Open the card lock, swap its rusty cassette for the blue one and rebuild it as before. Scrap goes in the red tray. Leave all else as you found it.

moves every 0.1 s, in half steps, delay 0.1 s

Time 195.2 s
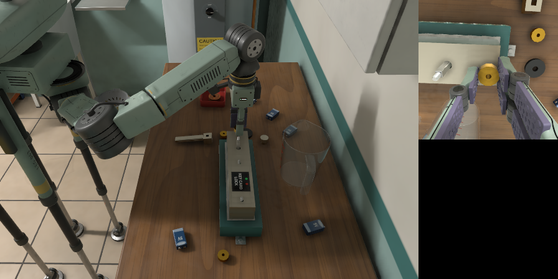C543 R515642416500600500497500600023e440610376

R501508491
R499508490
R498508492
R494508495
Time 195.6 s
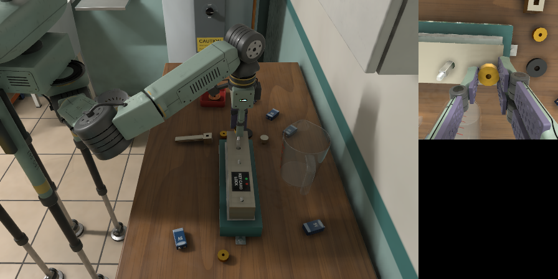C543 R515642415500600500497500600023e440611376

R495508497
R496508499
R494508500
R494506502
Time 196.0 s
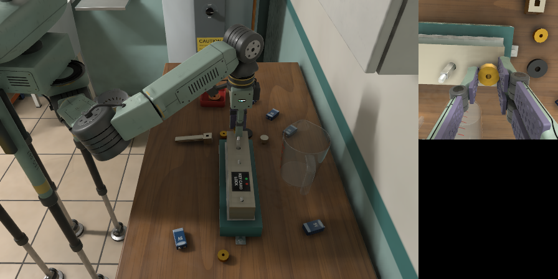C543 R515642415500600500498500600023e439611375

R495506504
R498508507
R500506506
R500506508
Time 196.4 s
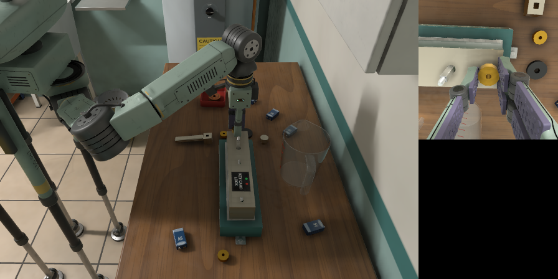C543 R514642415500600500498500600023e439611375

R502508508
R504508507
hold
R503506503
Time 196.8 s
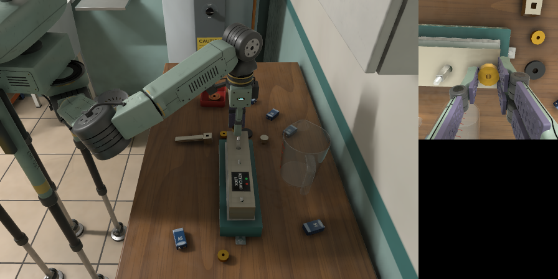C543 R514642416500600500498500600023e439610375

R505506503
R508506504
R505508503
R504508501
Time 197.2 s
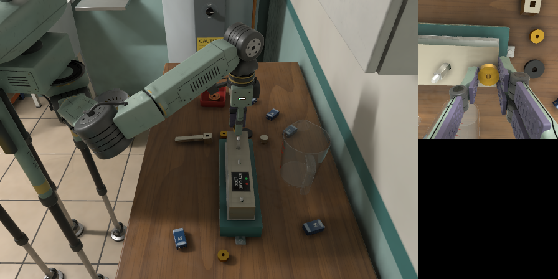C543 R515642417500600500498500600023e440610376

R504508499
R506506498
R505508496
R505508496
R505508496
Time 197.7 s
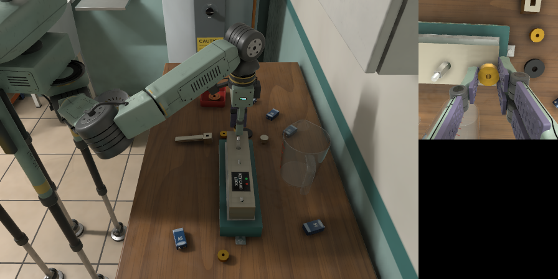C543 R515642416499600500497500600023e440610376

R505508494
R504508492
hold
R503508495
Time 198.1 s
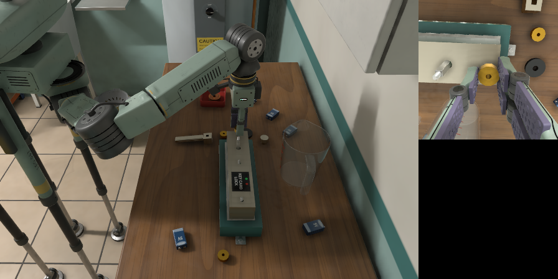C543 R516642416500600500497500600023e440611376

R500508494
hold
R498506494
R498508494
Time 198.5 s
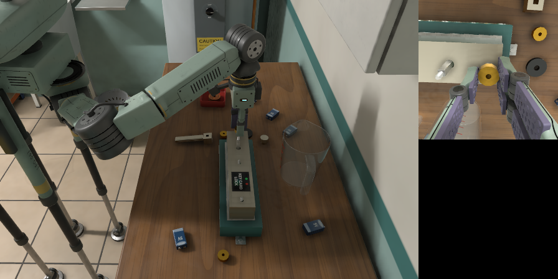C543 R516642415500600500497500600023e440611376

R496508495
R496508495
R495508497
R495508497
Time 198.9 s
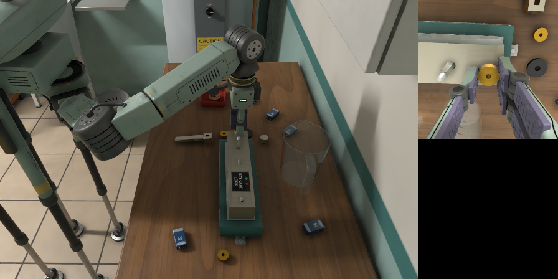C543 R515642415500600500497500600023e439611375

R495506497
R496508499
R494508502
hold
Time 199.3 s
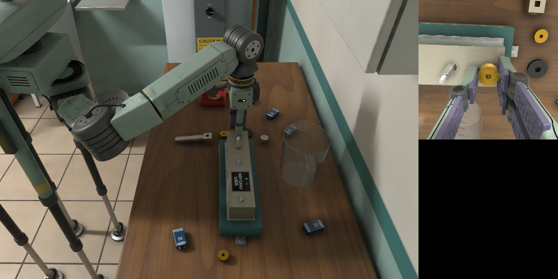C543 R515642415500600500498500600023e439611375

R497506503
R497506505
R498506507
R500506506
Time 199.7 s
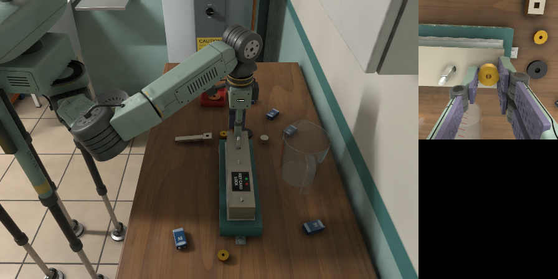C543 R514642415500600500498500600023e439611375

R502508506
R502508508
R502506508
R504506505
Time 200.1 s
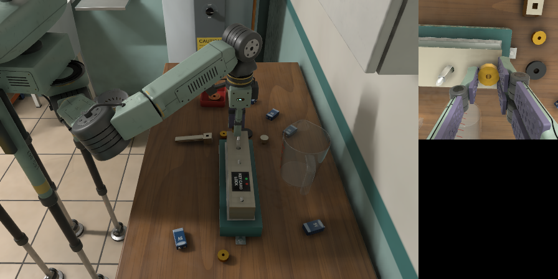C543 R514642416500600500498500600023e439610375

R505508503
hold
R505506503
hold
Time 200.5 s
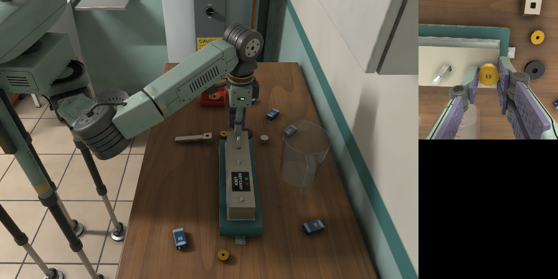C543 R514642416500600500498500600023e440610376

R506508500
R506508500
hold
R506508498
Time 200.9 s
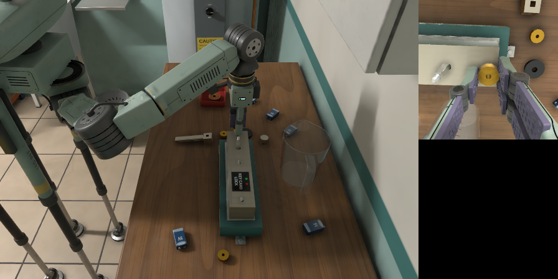C543 R515642416499600500498500600023e440611376

R507508496
hold
R503506495
R502508493
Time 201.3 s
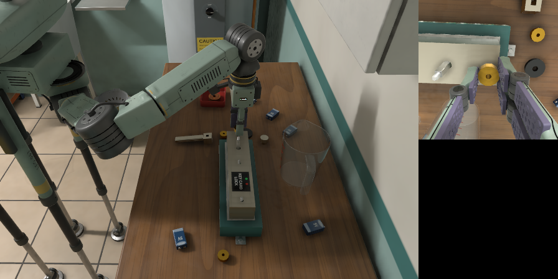C543 R515642416499600500497500600023e440611376

R500508494
R496508495
R496508495
R494508495
